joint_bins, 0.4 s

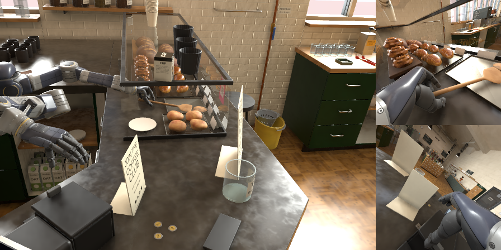R joints -6 109 61 100 -56 -99 -68, 457 -471 201, 36 -11 -93, 88 -29 38, 96, tips 15 -12 123, 21 106 124, 4 106 125, -13 107 122, -28 104 102. L joints 30 93 -92 59 39 -72 115, 750 303 21, 54 -3 -84, -36 -91 -21, 16, tips 14 -24 125, 16 -66 125, 6 -43 74, -10 -40 66, -22 -39 60. Torso joints 491. Camera 645 -1258 750, 17 86 -49, 98 -17 5

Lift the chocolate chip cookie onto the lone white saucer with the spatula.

128 128 128 128 128 128 128 255 128 128 128 128 128 128 128 128 128 128 128 128 128 128 128 128 128 128 128 128 128 128 34 129 127 128 128 128 128 128 128 128 128 128 128 128 128 128 128
